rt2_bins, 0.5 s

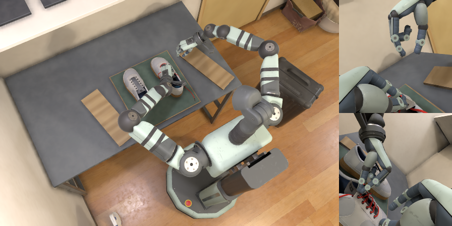R 582 -92 939, 4 30 -95, 26 92 30, 9, tips 13 24 105, 13 54 105, 5 37 63, -8 34 56. L 544 -21 889, 14 -52 -84, -94 19 -27, 0, tips 11 -36 105, 15 -43 105, 5 -38 54, -8 -35 48. Base. Camera -35 455 2260, 26 -23 -94, -52 -85 6

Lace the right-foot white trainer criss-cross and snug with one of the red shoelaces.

0 128 128 128 128 128 128 226 128 128 128 128 128 128 128 128 128 128 128 128 128 128 142 95 135 148 255 128 128 128 128 128 128 128 128 128 128 128 128 128 128 128
